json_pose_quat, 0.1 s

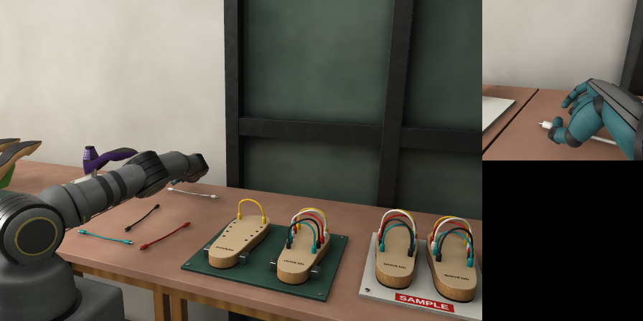R 733 126 35, 7 78 -62, 100 -7 3, 10, tips 14 24 90, 14 56 92, 5 36 62. Base. Camera -371 -593 454, 89 38 -26, 39 -92 -1
{"arm": {"position": [0.733, 0.126, 0.035], "rotation": [0.290, -0.654, -0.618, -0.327], "gripper": 0.010, "thumb": [0.014, 0.024, 0.090], "index": [0.014, 0.056, 0.092], "middle": [0.005, 0.036, 0.062]}, "base": [0.000, 0.000, 0.000]}

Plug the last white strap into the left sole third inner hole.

{"arm": {"position": [0.730, 0.128, 0.030], "rotation": [0.300, -0.655, -0.616, -0.319], "thumb": [0.014, 0.023, 0.090], "index": [0.014, 0.055, 0.092], "middle": [0.005, 0.037, 0.062]}}
